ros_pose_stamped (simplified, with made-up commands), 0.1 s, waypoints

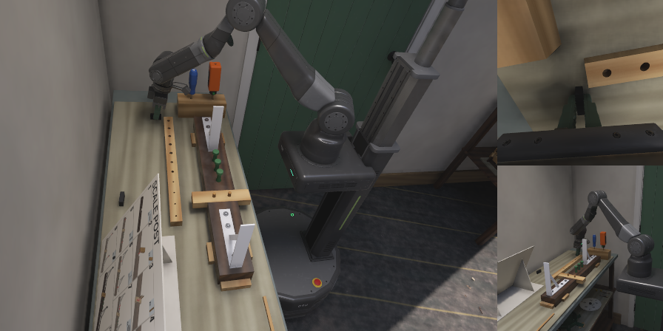R 632 -277 33, 17 -2 -98, 9 100 0, 11. Base. Camera 645 829 871, -27 -67 -69, -96 21 17
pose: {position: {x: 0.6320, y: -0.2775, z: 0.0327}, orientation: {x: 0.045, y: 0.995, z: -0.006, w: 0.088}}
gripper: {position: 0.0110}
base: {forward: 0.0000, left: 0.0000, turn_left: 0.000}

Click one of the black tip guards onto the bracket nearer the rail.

pose: {position: {x: 0.6331, y: -0.2677, z: 0.0540}, orientation: {x: 0.050, y: 0.995, z: -0.004, w: 0.086}}
gripper: {position: 0.0005}
base: {forward: -0.0001, left: 0.0001, turn_left: 0.000}
